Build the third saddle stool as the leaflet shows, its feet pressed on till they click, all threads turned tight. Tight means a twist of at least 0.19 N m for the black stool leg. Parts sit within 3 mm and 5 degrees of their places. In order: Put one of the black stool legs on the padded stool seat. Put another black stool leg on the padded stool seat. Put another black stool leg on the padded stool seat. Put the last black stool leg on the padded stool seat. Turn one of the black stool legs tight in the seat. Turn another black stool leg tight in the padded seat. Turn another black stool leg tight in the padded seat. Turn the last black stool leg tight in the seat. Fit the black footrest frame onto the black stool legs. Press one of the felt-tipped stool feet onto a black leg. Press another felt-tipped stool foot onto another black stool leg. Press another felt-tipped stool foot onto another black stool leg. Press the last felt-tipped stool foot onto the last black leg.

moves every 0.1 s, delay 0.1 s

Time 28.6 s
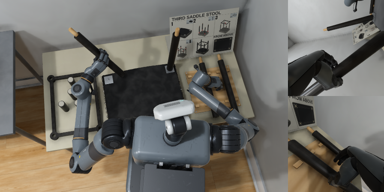C570 R604871404500600500599500517048t517514623i526579625m506579625r485579621e626815323 L447807419499525597413548487031t517478624i526430625m506430625r485430621e430813285

L505495480515522521500
L504499484513520520500
L502502488512517517500
L500504493510513514500
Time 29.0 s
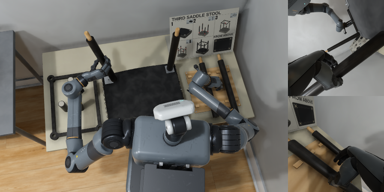C570 R604871404500600500599500517048t517514623i526579625m506579625r485579621e626815323 L451804410529505596405514528031t517478624i526430625m506430625r485430621e424809287

L499505497508510511500
L499504499505505506500
hold
L500501499
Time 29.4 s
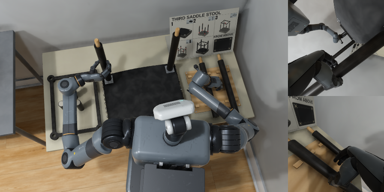C570 R604871404500600500599500517048t517514623i526579625m506579625r485579621e626815323 L451805408539500592408499539031t517478624i526430625m506430625r485430621e422808290

hold
hold
L500500500
hold
L501500500
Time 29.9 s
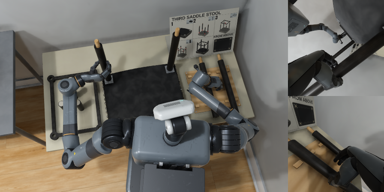C570 R604871404500600500599500517048t517514623i526579625m506579625r485579621e626815323 L451806408539500592408499539031t518478624i526430625m506430625r485430621e423809289

hold
Lt500476493r500502500
hold
L500499499
hold
